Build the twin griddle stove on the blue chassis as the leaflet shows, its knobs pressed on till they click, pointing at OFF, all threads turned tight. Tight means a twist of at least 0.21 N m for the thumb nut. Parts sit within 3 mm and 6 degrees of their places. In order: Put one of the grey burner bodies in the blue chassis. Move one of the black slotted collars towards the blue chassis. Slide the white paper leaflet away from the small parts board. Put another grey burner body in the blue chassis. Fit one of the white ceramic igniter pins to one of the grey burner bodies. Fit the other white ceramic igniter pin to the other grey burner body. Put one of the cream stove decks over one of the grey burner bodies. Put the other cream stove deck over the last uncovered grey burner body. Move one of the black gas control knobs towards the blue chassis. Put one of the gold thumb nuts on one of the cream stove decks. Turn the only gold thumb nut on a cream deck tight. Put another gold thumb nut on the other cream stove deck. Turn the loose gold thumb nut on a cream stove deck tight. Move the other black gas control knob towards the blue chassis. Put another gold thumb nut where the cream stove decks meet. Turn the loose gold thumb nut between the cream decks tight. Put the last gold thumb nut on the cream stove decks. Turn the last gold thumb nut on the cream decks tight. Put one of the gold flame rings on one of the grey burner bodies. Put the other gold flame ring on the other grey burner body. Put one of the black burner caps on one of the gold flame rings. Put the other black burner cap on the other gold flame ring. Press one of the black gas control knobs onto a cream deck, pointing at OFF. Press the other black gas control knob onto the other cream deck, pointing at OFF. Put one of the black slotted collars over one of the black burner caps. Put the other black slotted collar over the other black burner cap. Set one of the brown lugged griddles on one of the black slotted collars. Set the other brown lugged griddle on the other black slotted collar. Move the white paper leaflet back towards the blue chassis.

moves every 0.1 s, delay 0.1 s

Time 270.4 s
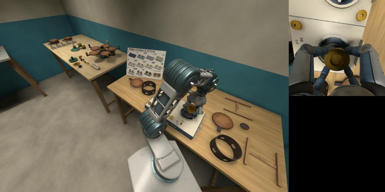C548 R585650353500600501598500522068t500457656i543500657m500544657r456500657e532550320 E481548

hold
R499501500500500500500
R500499500
hold
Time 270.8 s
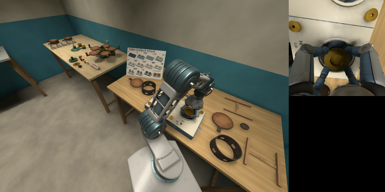C548 R584654352500600500598500522068t500457656i543500657m500544657r456500657e532551320 E481548

hold
hold
hold
R500500499
R500502499499500499500
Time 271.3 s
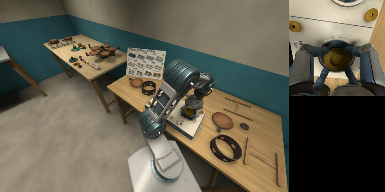C548 R584654352500600501598500522068t500457656i543500657m500544657r456500657e532551320 E481548

R500504500
R499505500
R500505500
R500505500
